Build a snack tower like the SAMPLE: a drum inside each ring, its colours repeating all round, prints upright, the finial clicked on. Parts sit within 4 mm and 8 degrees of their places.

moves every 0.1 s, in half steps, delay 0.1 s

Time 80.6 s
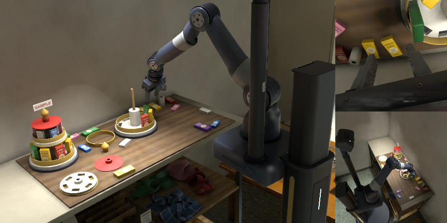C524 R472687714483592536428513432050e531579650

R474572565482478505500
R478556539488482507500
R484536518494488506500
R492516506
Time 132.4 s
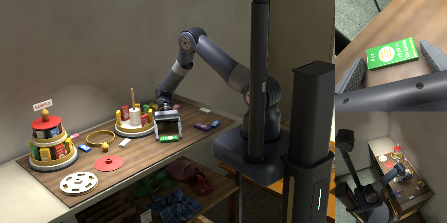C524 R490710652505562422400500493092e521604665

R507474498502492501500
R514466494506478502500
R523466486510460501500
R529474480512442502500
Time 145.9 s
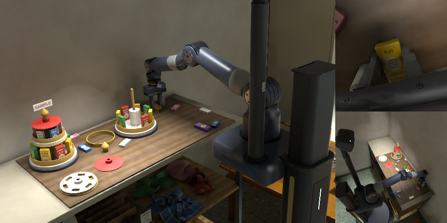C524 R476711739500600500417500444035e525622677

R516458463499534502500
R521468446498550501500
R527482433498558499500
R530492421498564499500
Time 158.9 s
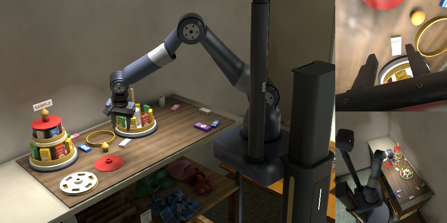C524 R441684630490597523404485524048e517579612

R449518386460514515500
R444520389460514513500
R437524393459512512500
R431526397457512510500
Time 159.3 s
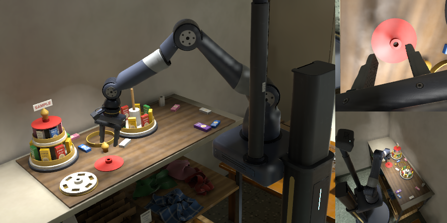C524 R430687608482598499408484537048e512583608

R424530406458512508500
R422534413458512508500
R422542422458512508500
R432542435465510506500
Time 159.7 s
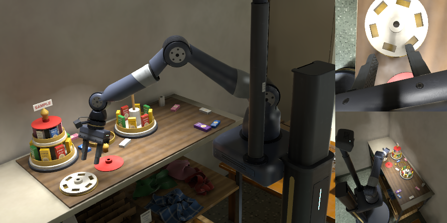C524 R412695585474591468414493550048e502596605

R451534456474508504500
R472522475482504503500
hold
hold
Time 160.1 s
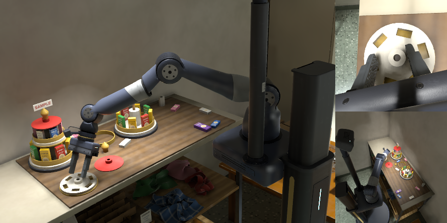C524 R403701576471584455416500555048e495611605

hold
R502500501
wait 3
R503498503
hold
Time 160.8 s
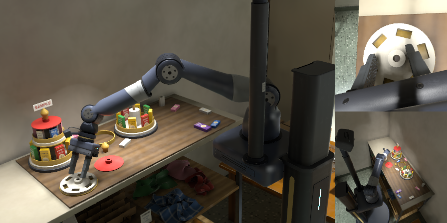C524 R402702576470584454416500555048e495612605

hold
hold
R500506500500502500500
R498514501
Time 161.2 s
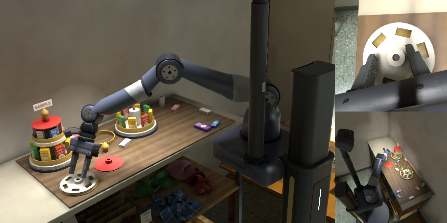C524 R402702577470584455416500555048e495612605

R498522501500502500500
R499524502
R499518502
R499512502
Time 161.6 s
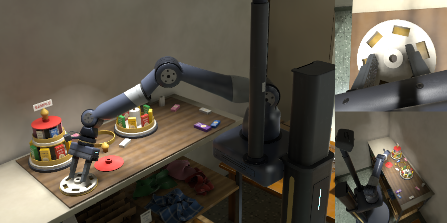C524 R402707577470584455417500556048e494615605

R502506501
hold
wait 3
R502496501
hold
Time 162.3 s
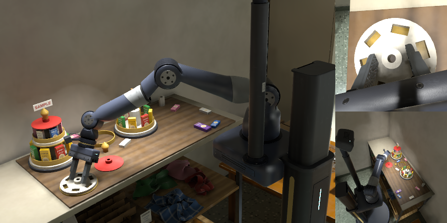C524 R402708577470584455417500556048e493616605

hold
hold
R502498499500500500479
hold
hold
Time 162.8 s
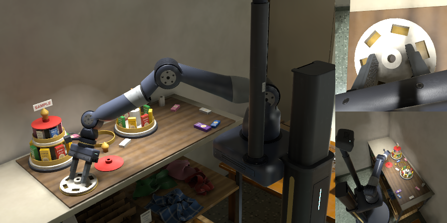C524 R401708577470584455417500556044e493616605

hold
hold
hold
R504492501499500502495
R505480504
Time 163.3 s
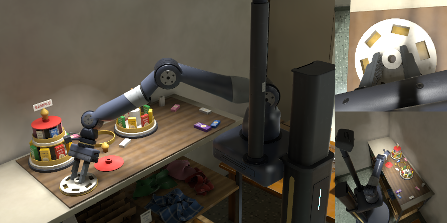C524 R402708577470584455417500556031e493616605

R510460514500502500500
R524442530501504498500
R538430553500506500500
R552430575500506500500
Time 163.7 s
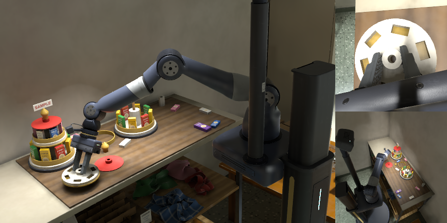C524 R405698582469584456418500558031e496608607

R561430588500508500500
R564434591501508498500
R564438593501508498500
R566440593501508498500
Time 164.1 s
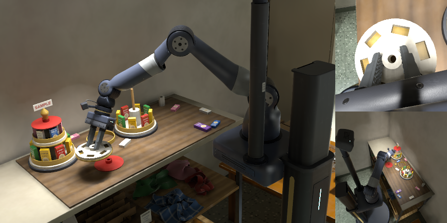C524 R418684601466584458422500563031e507590615

R567440594501508498500
R566442593501508498500
R566444593500508500500
R565444595500508500500
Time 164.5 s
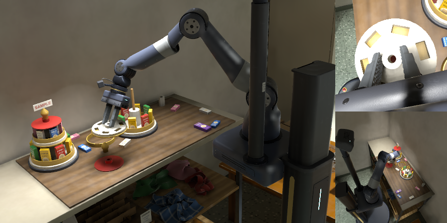C524 R432671621464584460426500568031e520577624

R565446595501508498500
R566448598501508498500
R570450601500510500500
R570454601500510500500
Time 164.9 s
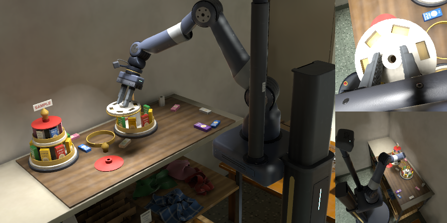C524 R446659642461584462431500572031e533569630

R567464596500508500500
R565476595500506500500
R552488577500506500500
R535500550
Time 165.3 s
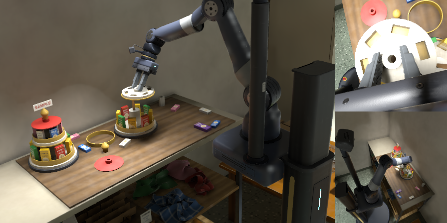C524 R460653663458584464436500576031e543565636

R519504527501502498500
R508502509
hold
hold
R502498501
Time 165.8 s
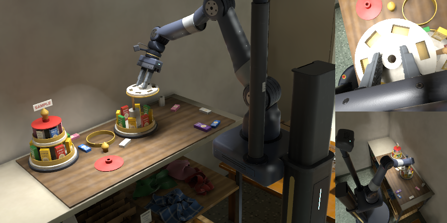C524 R463653668459584465437501577031e545565638

R498498506
R491498516
R480500531
R470502549
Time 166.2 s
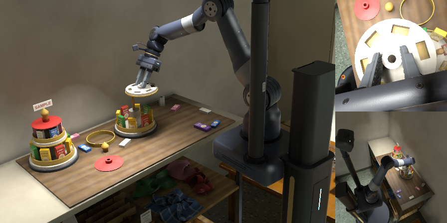C524 R462653671459584465437501577031e544566640

R461500559
R460500561
R465504552
R476508539
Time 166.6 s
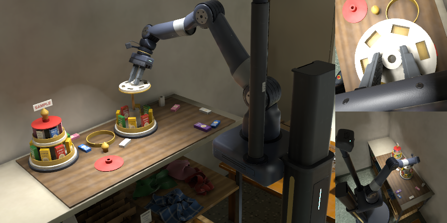C524 R453654683459584465437501577031e537575648

R487510521
R498512508
R502510501
R502508499
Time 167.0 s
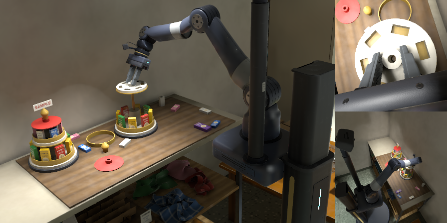C524 R450656688459584465437501577031e533580652

R502504499
hold
hold
R502510499
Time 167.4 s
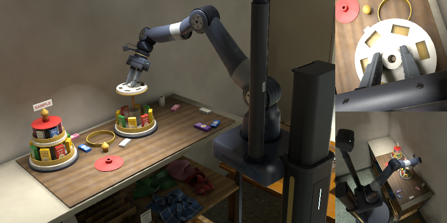C524 R450658688459584465437501578031e533580653

R502528499
R502552499
R502570499
R502576499
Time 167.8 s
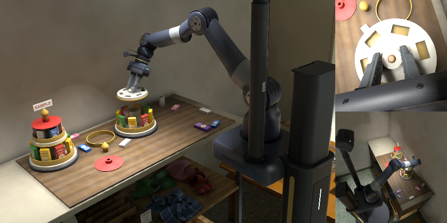C524 R450665688459584465437501577031e531582654

R504572499
R504554499
R502534501
R502520499
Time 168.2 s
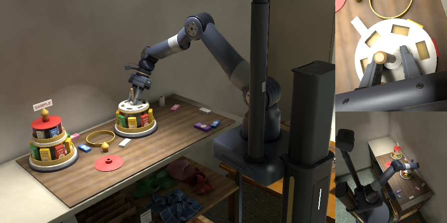C524 R450681687459584465437501577031e528588657

R502510499
hold
hold
hold
R502498499500500500510
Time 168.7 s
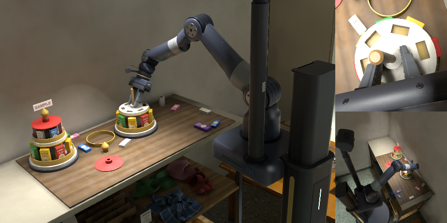C524 R450683687459584465437501577031e527589658

R502498499500500500509
hold
hold
R504494501
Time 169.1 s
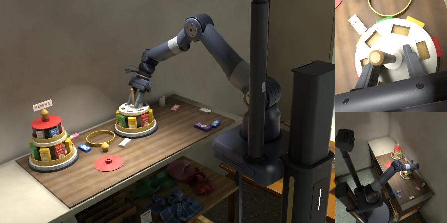C524 R450683687459584465437501577040e527589658

R504486501
R497470495
R488450486
R473436473
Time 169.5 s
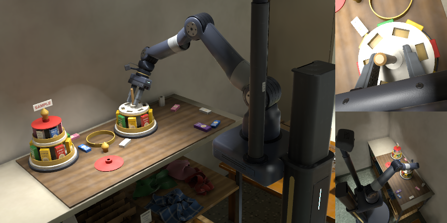C524 R449679687459584465437501577040e528588657

R456430459
R440434444
R432452435501502498500
R431478433502504499500
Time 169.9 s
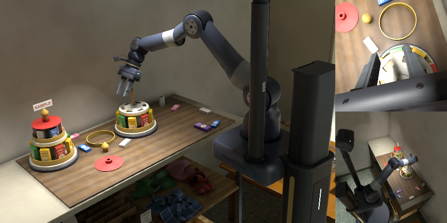C524 R438665677459584466437501578040e526584650

R434510429503504497500
R448544438503506497500
R465574450502506499500
R483594459502506499500
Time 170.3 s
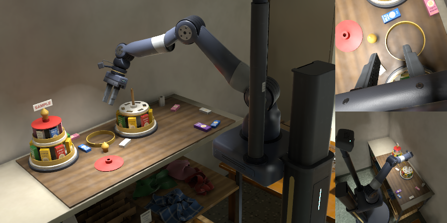C524 R425670663460586469440501580040e518587643

R493604467503506497500
R498602466503504497500
R497596463502504499500
R496578465502504499500
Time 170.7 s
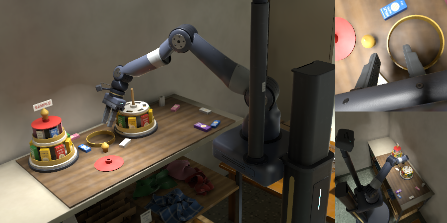C524 R422693655461588472443501582040e511595641

R496552472
R496526484
R500510494
hold
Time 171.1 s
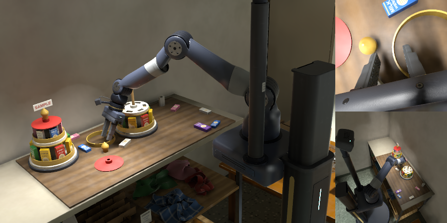C524 R421704650461588473444501583040e506600639

R502496501502500501500
hold
hold
R504504499500500500482
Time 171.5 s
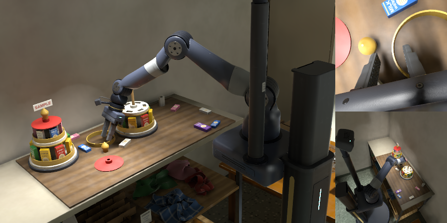C524 R421704650461588474444500583040e506600639

R504512501
R501524502
R501528502
R502526501
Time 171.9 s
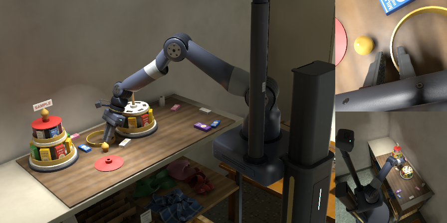C524 R421707651461588474444500583022e505602639

R502516499
R502508499
hold
hold
